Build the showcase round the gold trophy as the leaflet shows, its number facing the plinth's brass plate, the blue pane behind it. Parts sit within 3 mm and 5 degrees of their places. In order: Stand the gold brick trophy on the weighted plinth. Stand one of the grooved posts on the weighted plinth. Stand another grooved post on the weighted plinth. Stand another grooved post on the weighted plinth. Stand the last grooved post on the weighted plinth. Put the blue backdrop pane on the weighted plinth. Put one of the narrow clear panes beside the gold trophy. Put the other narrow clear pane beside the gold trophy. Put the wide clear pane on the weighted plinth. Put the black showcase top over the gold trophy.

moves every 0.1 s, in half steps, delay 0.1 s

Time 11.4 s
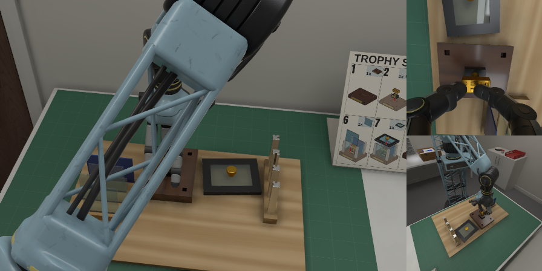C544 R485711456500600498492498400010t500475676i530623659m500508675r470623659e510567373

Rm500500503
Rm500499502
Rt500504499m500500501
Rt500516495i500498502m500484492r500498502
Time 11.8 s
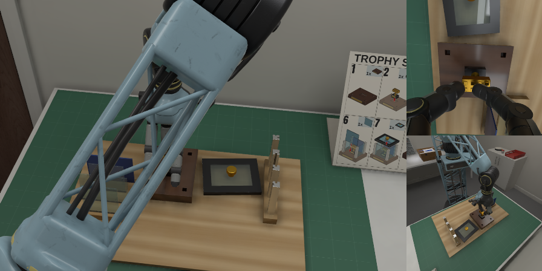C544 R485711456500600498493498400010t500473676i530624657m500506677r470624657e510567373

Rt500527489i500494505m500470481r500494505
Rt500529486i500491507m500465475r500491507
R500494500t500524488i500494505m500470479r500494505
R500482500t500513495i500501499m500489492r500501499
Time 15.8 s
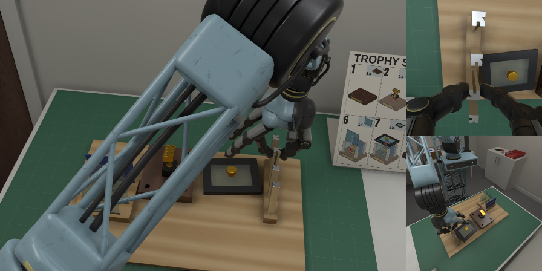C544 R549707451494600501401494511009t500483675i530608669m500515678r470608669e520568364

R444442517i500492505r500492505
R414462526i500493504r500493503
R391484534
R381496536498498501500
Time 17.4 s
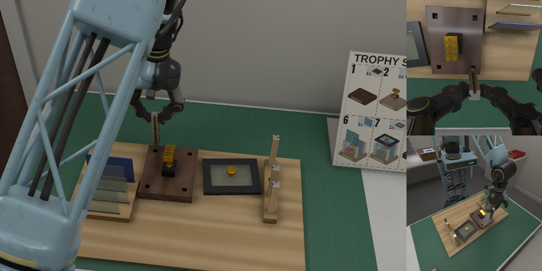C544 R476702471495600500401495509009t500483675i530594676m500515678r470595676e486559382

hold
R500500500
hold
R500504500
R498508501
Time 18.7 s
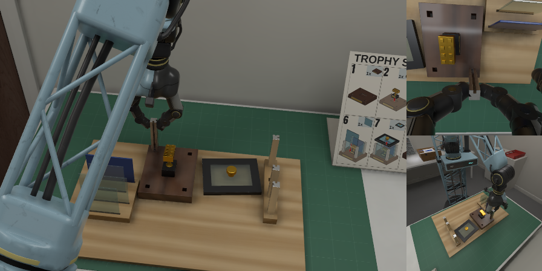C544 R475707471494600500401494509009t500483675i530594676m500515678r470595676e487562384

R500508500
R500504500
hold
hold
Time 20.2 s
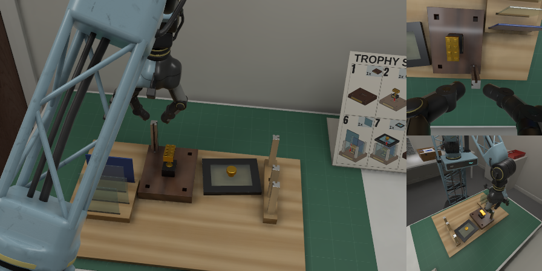C544 R478698470495600500401495509027t500473675i530613667m500524677r470610668e487558380

R598488455i500508493r500511492
R611498450i500506495m500499500r500508493
R615500446
R614500445500502500500r500503498
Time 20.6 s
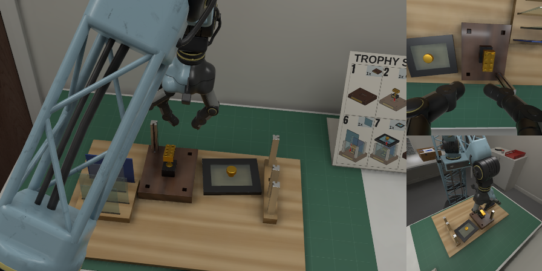C544 R498696461494600500401494509028t500473676i530624657m500525678r470622659e494555372

R614500445
R615500446
R615500446
R615502446
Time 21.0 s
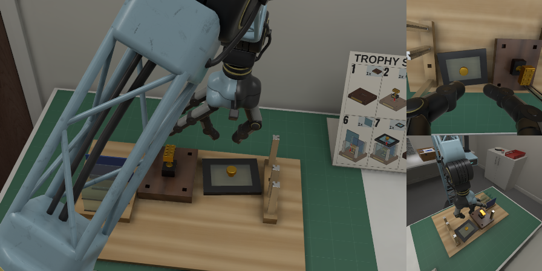C544 R521696451494600500401494510027t500474676i530625657m500524678r470625657e504554363

R613508447
R600524452499502498500
R580536462
R547534478
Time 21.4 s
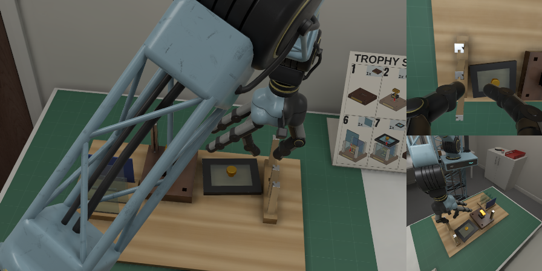C544 R543699441494600500401494510027t500474676i530624657m500524678r470625657e514557356

R520520490
R504508499
R500502500
hold
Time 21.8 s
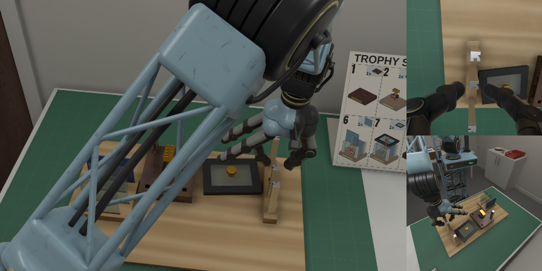C544 R548703439495600500401495510027t500474676i530624657m500524678r470625657e518560356

hold
R499508498
R500518500t500502500m500498500
R500530500t500506500m500495500
R500534500m500495500
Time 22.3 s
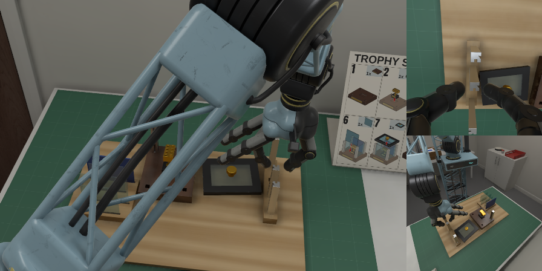C544 R548705439495600500401495510026t500474676i530624657m500524678r470625657e518561356

R500526500t500506500m500495500
R500516500t500506500m500495500
Rt500505500m500495500
Rt500501500m500499500
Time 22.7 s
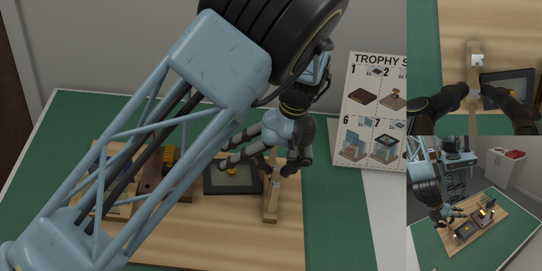C544 R548710439495600500401495511014t500480676i530624657m500518678r470625657e520564358

Rt500510496i500498501m500483493r500497502
Rt500521490i500495504m500467483r500494505
Rt500529484i500493506m500457473r500493506
Ri500492506m500459475r500492506
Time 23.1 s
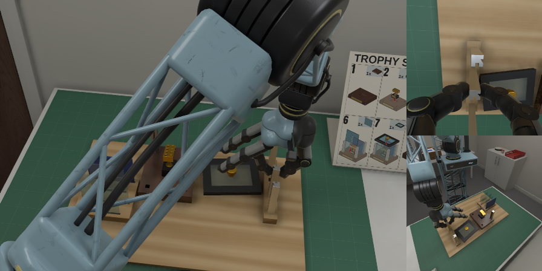C544 R548710439495600500401495510009t500483676i530621660m500516678r470621660e520564358

R500496500t500528485i500492506m500458474r500492506
R500486500i500492506r500492506
R497472499i500492505r500492505
R489454500i500492505r500492505
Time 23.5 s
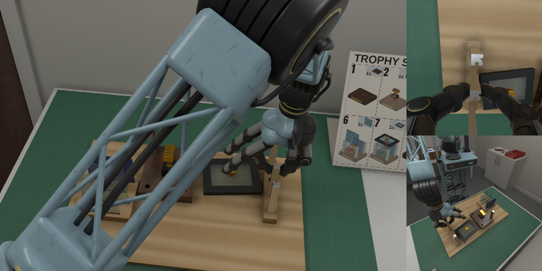C544 R548708439495600500401495510009t500484675i530612667m500516677r470611668e519563358

R474444499i500492505r500492505
R443452502i500492505r500492505
R409472502i500492504r500493504
R386490504
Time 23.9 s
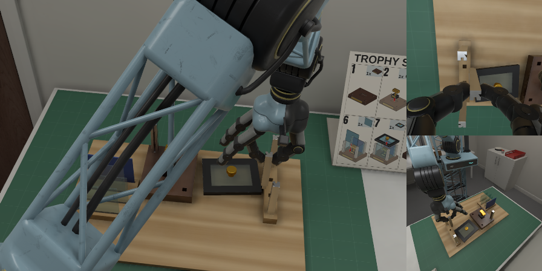C544 R540699439495600501401495511009t500484675i530601674m500516677r470601674e514557355

R378496505498498501500
R375500504i500497501
R375500504
R384504503
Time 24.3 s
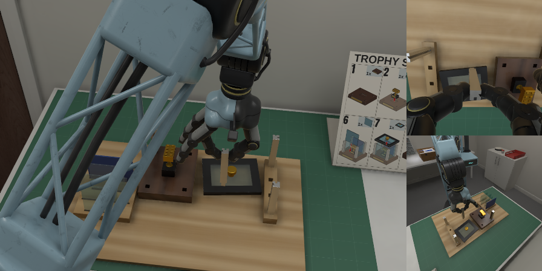C544 R515698439495600500401495510008t500484675i530596676m500516677r470598675e503550357

R398510502501498502500
R430518501
R461520500
R485514501
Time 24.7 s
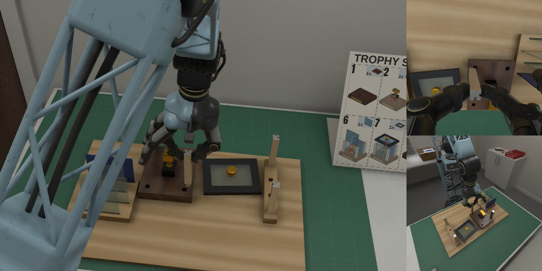C544 R496701439495600500401495509008t500484675i530595676m500516677r470598675e494547360

hold
hold
hold
R500502500
R498506501
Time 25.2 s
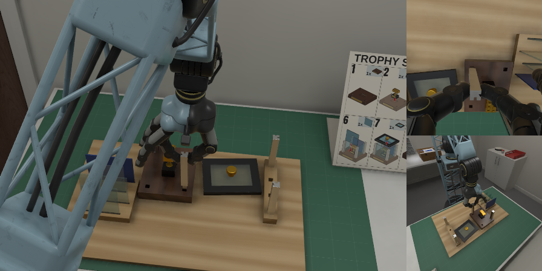C544 R495702439494600500401494509008t500484675i530595676m500516677r470598675e494548361

R498510501
R498512501
R500512500
R500512500
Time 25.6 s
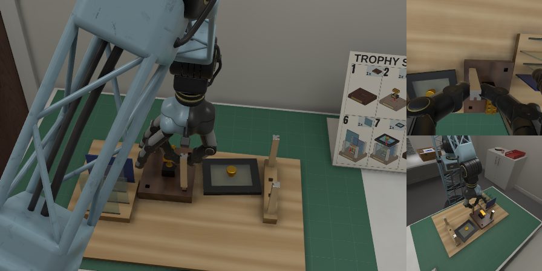C544 R495704439494600500401494509008t500484675i530595676m500516677r470598675e495549362

R500512500
R500512500
R500510500
R498510501
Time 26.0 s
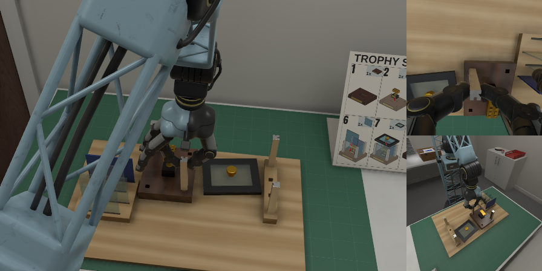C544 R495707439494600500401494509008t500484675i530595676m500516677r470598675e495550364

R498508501
R500506500
hold
hold
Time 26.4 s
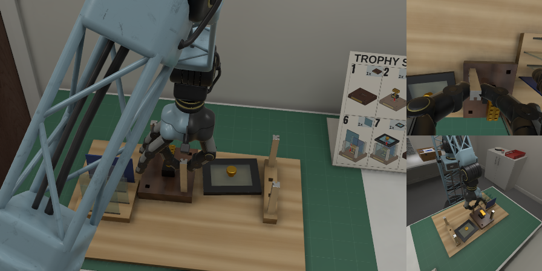C544 R495708440494600500401494509008t500484675i530595676m500516677r470598675e496551365

hold
Rt500521490m500466482r500499500
R500500500t500507497m500488495
Rt500499500m500500501r500501500
R500498500m500501500r500501500
R500496500
R500490500t500499500m500500499
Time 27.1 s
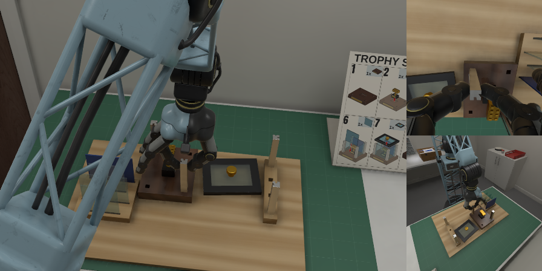C544 R495708440494600500401494509013t500482675i530595676m500518679r470599675e496551365

R500470500t500497500m500501499
R504450499500504500500t500493500i500510495m500505499r500508495
R517444494500518500500t500492500i500519489m500506500r500514491
R538452488500534500500t500495500i500520488r500520487
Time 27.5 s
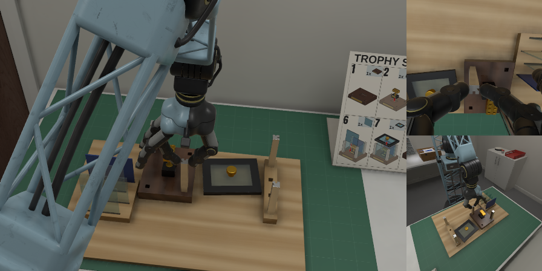C544 R495703440494600500401494510017t500479675i530597675m500520677r470600674e494548361

R568470481500558500500i500518488m500502500r500516489
R591486475500580500500i500511492r500511491
R605498472498592501500i500507494r500506495
R607500471500594500500i500504497r500505496
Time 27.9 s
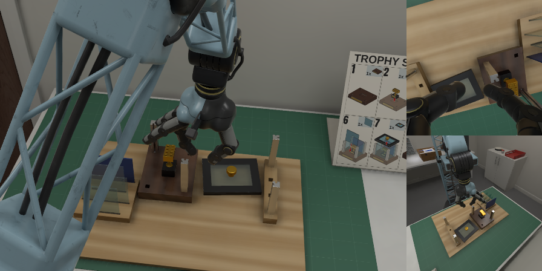C544 R508696436495600502412495547027t500474675i530621661m500524678r470621661e493544356

R607500471500594500500m500500501
R606500469499592498500r500502498
R605506472499590498500
R595516473499584498500
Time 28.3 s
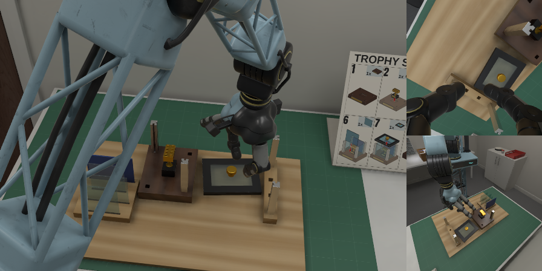C544 R530696431497600505461495592027t500474675i530624657m500524678r470624657e494544355

R571530480499564498500
R546536487499542498500
R523530493499520498500
hold
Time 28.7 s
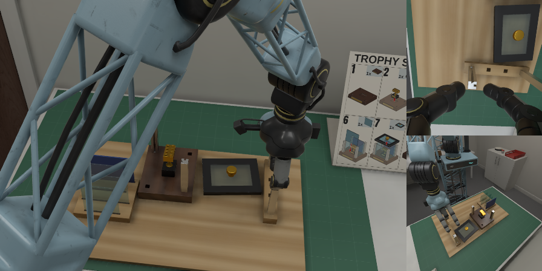C544 R546701426499600505508495600027t500474675i530624657m500524678r470624657e498548359

R500502500
hold
R498502501500500500500
hold
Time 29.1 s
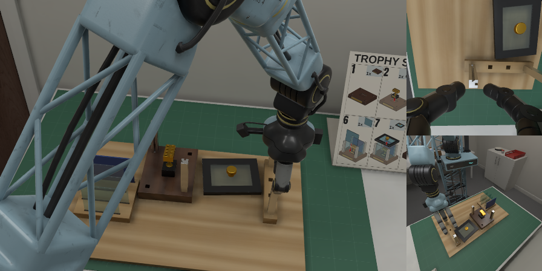C544 R547703426500600505510495599027t500474675i530624657m500524678r470624657e498549360

hold
R499508498
R501516497t500501501m500497500
R501528497t500504501m500494500
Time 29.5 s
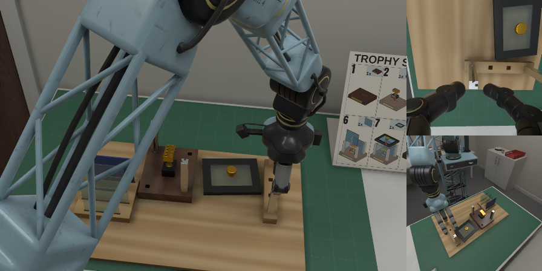C544 R546704426500600505511495599027t500474675i530624657m500524678r470624657e498549360

R500534500t500504500
R500528500t500505500m500494500
R500514500t500506500m500494500
R499504498m500494500
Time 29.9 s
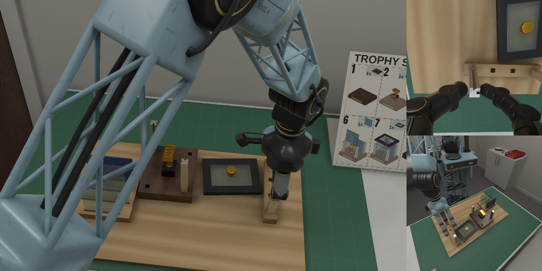C544 R547710426500600505511495599016t500478676i530624657m500518679r470624657e501552363

Rt500501500m500498499
Rt500510496i500498502m500482492r500497502
Rt500521490i500494505m500467482r500493506
Rt500529485i500493506m500457473r500492506
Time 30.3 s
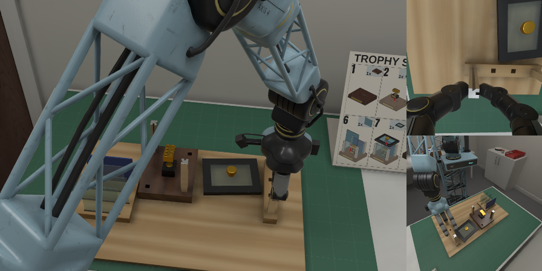C544 R546710426500600505511495599011t500481676i530624658m500515678r470622659e501553363

Ri500492506m500458474r500492506
R500498500i500492506r500492506
R500486500i500492506r500492505
R498472501500498500500i500492505r500492505
